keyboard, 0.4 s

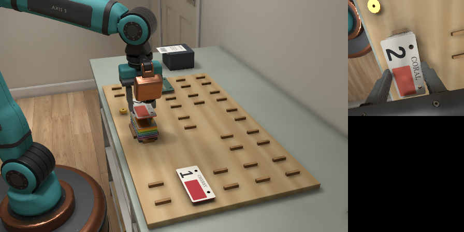R -92 462 888, 0 100 0, 95 0 30, 54. Camera 565, 0 49 87, 100 0 0

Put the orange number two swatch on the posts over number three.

> d1 f15 w1 x10
